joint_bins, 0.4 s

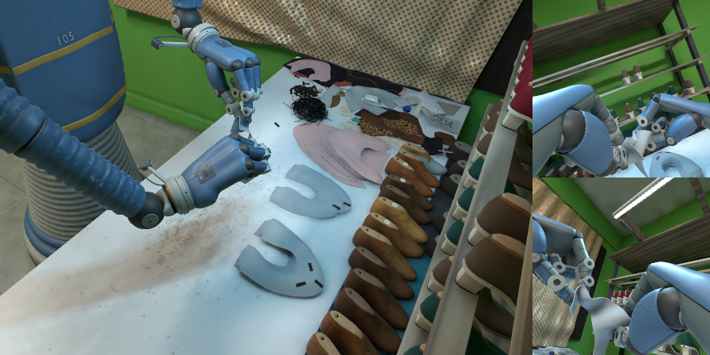R joints 101 19 28 80 -81 66 31, 795 21 238, 28 87 -41, 42 27 87, 0, tips 25 61 198, 31 82 200, 11 72 101, -18 69 90. L joints 140 0 17 131 2 64 1, 691 74 280, 54 -28 -79, -82 3 -57, 0, tips 26 -71 195, 29 -97 198, 11 -72 101, -19 -68 90. Torso joints 214. Camera 1125 -634 916, -30 63 -72, 85 52 11

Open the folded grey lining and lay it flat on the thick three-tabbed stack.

128 128 128 128 128 128 128 1 128 128 128 128 128 128 128 128 128 128 128 128 128 128 128 128 128 128 128 0 128 128 128 128 128 128 128 128 128 128 128 128 128
